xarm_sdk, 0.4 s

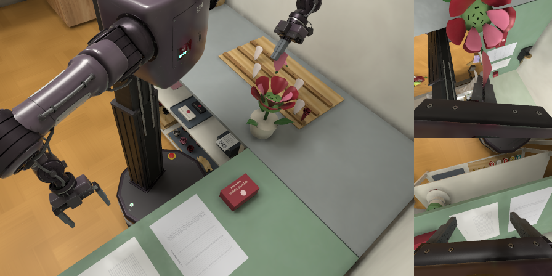R 70 -449 899, 42 0 -91, 42 89 19, 110. L 314 292 1133, -10 -72 -69, 81 -46 37, 2. Base. Camera 510 -612 1822, -25 54 -81, 85 52 8
right.set_servo_cartesian([69.9, -449.5, 899.2, 168.0, 21.9, 150.0])
right.set_gripper_position(850)
left.set_servo_cartesian([313.7, 291.9, 1133.2, 152.1, 38.8, 41.7])
left.set_gripper_position(13)
base.move(0.0, 0.0, 0.0)

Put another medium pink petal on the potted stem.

right.set_servo_cartesian([69.9, -449.2, 893.9, 168.1, 21.9, 150.0])
left.set_servo_cartesian([313.5, 293.4, 1127.5, 152.0, 38.8, 41.7])
left.set_gripper_position(0)
